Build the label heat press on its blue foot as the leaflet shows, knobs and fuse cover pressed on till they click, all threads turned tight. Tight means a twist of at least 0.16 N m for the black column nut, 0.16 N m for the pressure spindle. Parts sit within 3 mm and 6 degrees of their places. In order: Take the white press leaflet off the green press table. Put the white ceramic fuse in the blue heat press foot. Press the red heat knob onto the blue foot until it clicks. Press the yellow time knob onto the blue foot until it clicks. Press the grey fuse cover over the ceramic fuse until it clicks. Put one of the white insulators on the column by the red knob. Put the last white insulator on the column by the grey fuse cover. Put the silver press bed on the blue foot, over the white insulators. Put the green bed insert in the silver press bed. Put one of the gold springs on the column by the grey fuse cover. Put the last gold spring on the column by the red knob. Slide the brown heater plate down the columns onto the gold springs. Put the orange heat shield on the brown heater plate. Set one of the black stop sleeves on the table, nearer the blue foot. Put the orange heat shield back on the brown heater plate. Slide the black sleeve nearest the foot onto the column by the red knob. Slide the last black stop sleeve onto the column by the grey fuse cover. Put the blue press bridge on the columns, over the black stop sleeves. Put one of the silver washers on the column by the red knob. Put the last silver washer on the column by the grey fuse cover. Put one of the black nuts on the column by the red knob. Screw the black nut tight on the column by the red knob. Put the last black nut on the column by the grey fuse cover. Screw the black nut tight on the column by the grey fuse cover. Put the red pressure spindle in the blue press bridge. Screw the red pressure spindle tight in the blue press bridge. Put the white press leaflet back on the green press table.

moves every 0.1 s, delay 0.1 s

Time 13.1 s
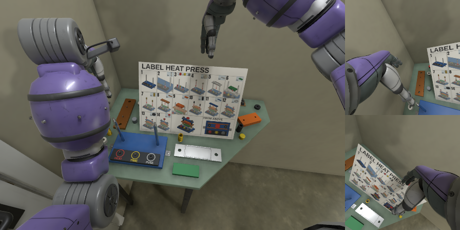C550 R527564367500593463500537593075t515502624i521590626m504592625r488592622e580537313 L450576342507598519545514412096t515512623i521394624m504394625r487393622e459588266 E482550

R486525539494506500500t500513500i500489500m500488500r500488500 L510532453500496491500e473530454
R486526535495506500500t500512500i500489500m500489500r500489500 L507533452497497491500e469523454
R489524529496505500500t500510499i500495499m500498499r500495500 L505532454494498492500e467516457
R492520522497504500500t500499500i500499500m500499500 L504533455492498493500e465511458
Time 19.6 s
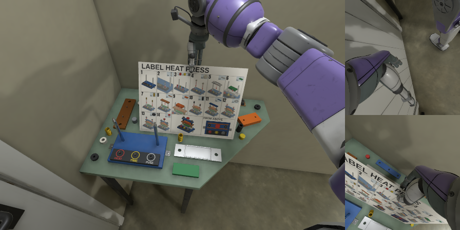C550 R519590381494587452510549587008t516534624i521556625m504556625r487555622e558543319 L426731188502576435530438428096t515512623i521394624m504394625r487393622e438605194 E482550

Rt500504500i500495500m499500500
Rt500504500i500495500m500501500
Rt500504500i500499500
Rt500499500i500498499m500499500
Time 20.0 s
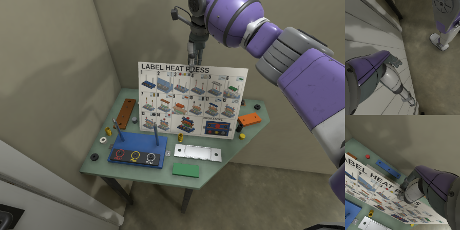C550 R519590381494587452510548587002t515538624i521554626m504555625r487556621e558543319 L426731188502576435530438428096t515512623i521394624m504394625r487393622e438605194 E482550

Rt501512496i499491496m500496498r500499500
Rt503524489i498483492m500492496r500497499
Rt504532483i498479490m501490495r501496498
Rr501496499
Rt506529485i502478490
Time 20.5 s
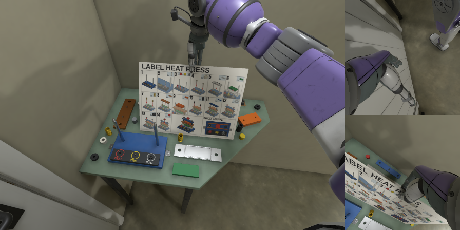C550 R519590381494587452510549587000t514540623i517552625m504553624r488554621e558544319 L426731188502576435530438428096t515512623i521394624m504394625r487393622e438605194 E482550

Rt505529485r500498499
Rt504529485r500497499
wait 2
R500496494503501500500
R499492486506501499500
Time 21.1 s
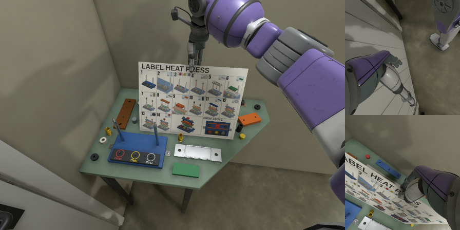C550 R519590381494588452510548587000t515540623i520552626m504553624r488553621e558544319 L426731188502576435530438428096t515512623i521394624m504394625r487393622e438605194 E482550

R498489478509500499500
R497487474510500499500
R497488471510500499500
R497488472510500499500
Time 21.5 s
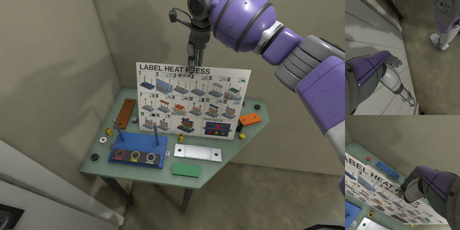C550 R518585372496594465511535593000t515540623i520552626m504553624r488553621e573547314 L426731188502576435530438428096t515512623i521394624m504394625r487393622e438605194 E482550

R497488479508500499500e517497494
R498485489505500499500
R500474497
R502465501500500500500
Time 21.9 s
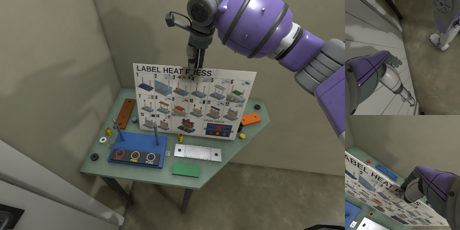C550 R517581365497597476512524596000t515540623i520552626m504552624r488553621e577546312 L426730188502576435530438428096t515512623i521394624m504394625r487393622e438605194 E482550

R506465501
R512474498
R521480495
R529483492 L500500500
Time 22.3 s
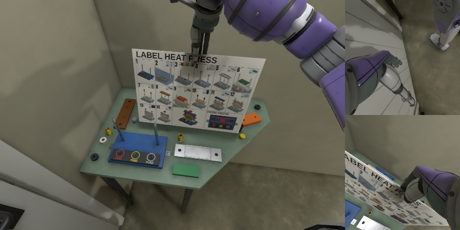C550 R519568364497597476512524596000t515540623i520552626m504553624r488553621e578540313 L426730188502576435530438428096t515512623i521394624m504394625r487393622e438605194 E482550

R535486490
R535488490
R522493493
hold
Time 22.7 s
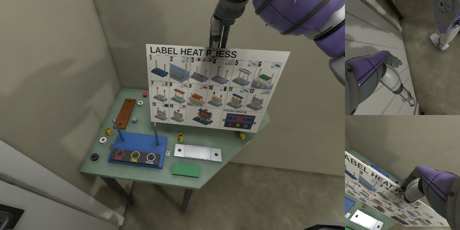C550 R533562361497597476512524596000t515540623i520552626m504552624r488553621e588538308 L426730188502576435530438428096t515512623i521394624m504394625r487393622e438605194 E482550

R500499500
hold
R500499500
hold
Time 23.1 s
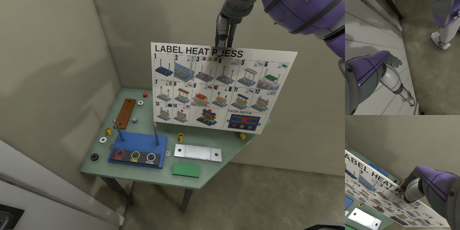C550 R535561360497597476512524596000t515540623i520552626m504552624r488553621e590538307 L426730188502576435530438428096t515512623i521394624m504394625r487393622e438605194 E482550

B500499497
B499497490
B498493480
B496489469
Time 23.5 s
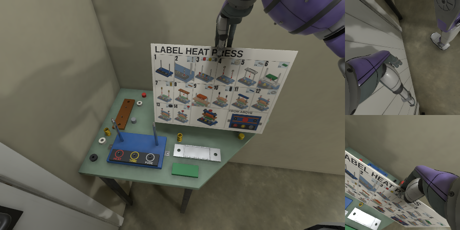C550 R535561360497597476512524596000t515540623i520552626m504552624r488552621e590538307 L426731188502576435530438428096t515512623i521394624m504394625r487393622e439605194 E482550

B495486458
B494483449
B493480442
B492478435
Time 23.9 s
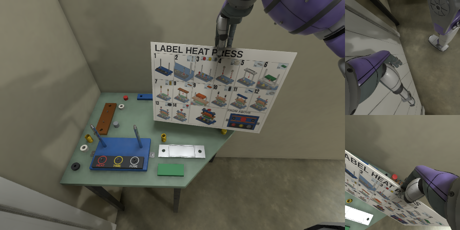C550 R535561360497597476512524596000t515540623i520552626m504552625r488552621e593538305 L426730188502576435530438428096t515512623i521394624m504394625r487393622e439605196 E482550

B491476429
B490474424
B490473421
B489473417
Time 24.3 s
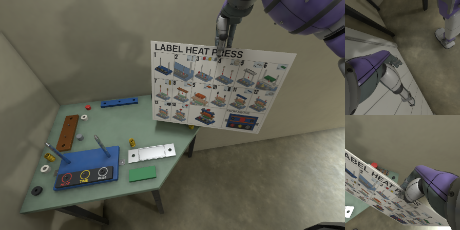C550 R535561360497597476512524596000t515540623i520552626m504552625r488553621e594538304 L426730188502576435530438428096t515512623i521394624m504394625r487393622e439605196 E482550

B489473419
B490473420
B490474424
B491476429
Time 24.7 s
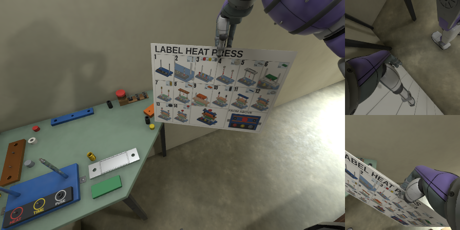C550 R535561360497597476512524596000t515540623i520552626m504552624r488552621e590538307 L426730188502576435530438428096t515512623i521394624m504394625r487393622e438605194 E482550

B492479436
B493481442
Rt503529485m500493496r500497499 B494483451
B495486458
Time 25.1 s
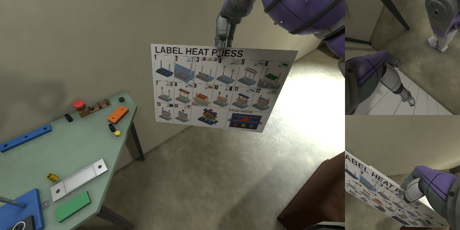C550 R535561360497597476512524596000t515540623i520552626m504552624r488552621e592538305 L426730188502576435530438428096t515512623i521394624m504394625r487393622e439605195 E482550

B497490469
B498493480
B499497491
hold
